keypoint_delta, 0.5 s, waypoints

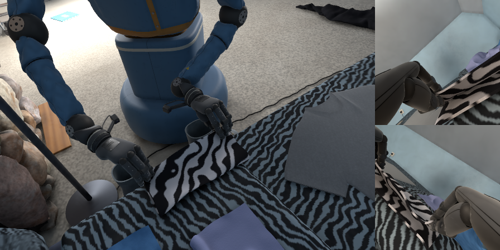R -164 489 327, 49 81 -33, 67 -59 -45, 0, tips 16 38 124, 24 51 125, 6 52 125, -13 47 121. L 42 494 454, 45 67 -59, -40 74 53, 0, tips 15 -38 124, 24 -53 126, 6 -52 125, -13 -47 121. Camera 826, -8 70 71, 99 12 0

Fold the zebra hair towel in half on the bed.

R497504501498503501504497497t506536482i498478489m500489494r500501501 L499503501t506464482i498524489m500510494r500499501
